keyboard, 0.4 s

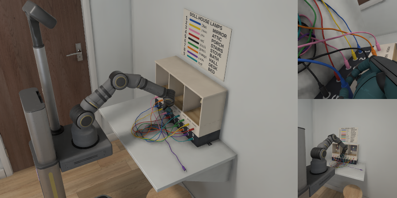R 135 1093 1539, 42 91 5, -47 17 86, 1, tips 15 29 90, 16 48 92, 6 38 52. Base. Camera 1189, 0 54 84, 100 0 0

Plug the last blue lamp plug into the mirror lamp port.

> d1 r1 s1 x1 thumb -1 -2 1 index 0 2 1
